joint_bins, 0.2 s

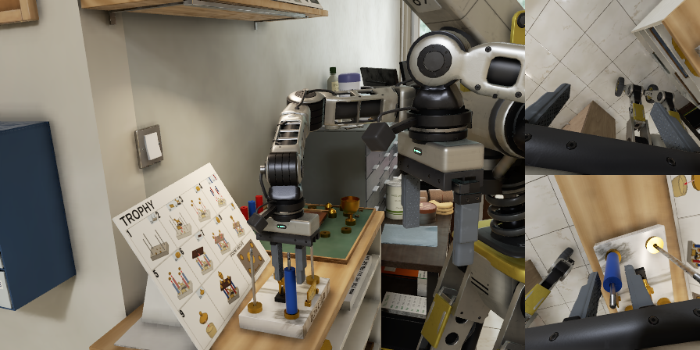R joints 92 5 -105 77 95 -76 17, 460 31 118, 0 1 -100, 80 -60 0, 34. L joints 139 77 -119 117 -72 102 -140, 342 344 305, 0 0 -100, 0 -100 0, 110. Torso joints 435. Base. Camera 629 843 535, -15 -96 -25, -98 17 -6

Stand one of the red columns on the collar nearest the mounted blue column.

130 129 130 129 129 126 128 79 128 128 128 128 128 128 128 255 128 128 128 128
